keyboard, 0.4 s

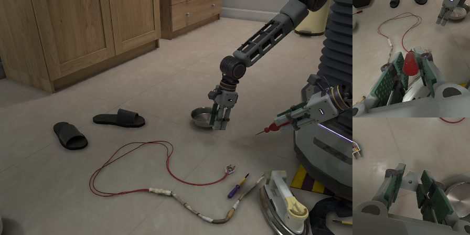R 149 651 1111, -22 97 -8, -33 0 94, 34. L 299 467 797, -66 64 39, 51 0 86, 23. Camera 756, -1 49 87, 100 2 0

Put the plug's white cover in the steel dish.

R> a12 f4 w73 e17 j1 x4 L> x23
